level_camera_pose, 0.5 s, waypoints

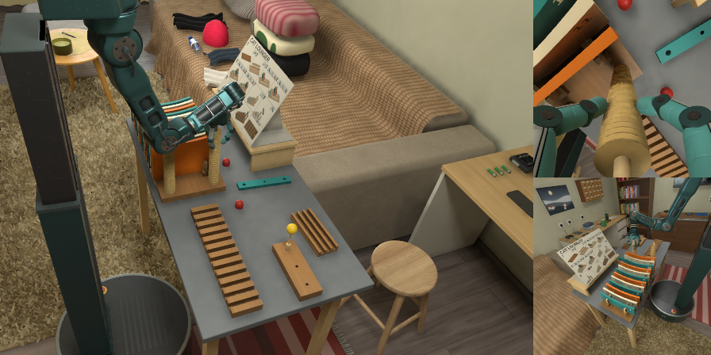R -67 1028 1334, 1 100 0, 72 -1 -69, 36, tips 0 -26 153, 23 13 153, -23 13 152. Base. Camera 2014, 8 66 75, 99 -11 0
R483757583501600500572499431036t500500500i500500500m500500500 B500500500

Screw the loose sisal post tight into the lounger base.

R483757583500600499501499400018t500517492i479488489m520488489
